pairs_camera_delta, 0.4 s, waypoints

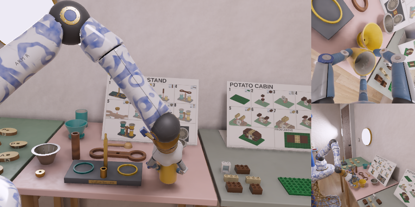R 42 189 891, 8 52 85, 94 -33 12, 58, tips 0 -37 147, 31 18 146, -33 20 146. Base. Camera 537, 5 -95 -30

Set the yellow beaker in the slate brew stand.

position x=-87 y=-29 z=+13 rotation rx=-0.1 ry=-2.1 rz=+0.0 grip=-15 thumb thumb_x=+0 thumb_y=+6 thumb_z=-2 index index_x=-4 index_y=-2 index_z=-1 middle middle_x=+6 middle_y=-7 middle_z=-2 | base forward=+0 left=+0 turn_left=+0.0
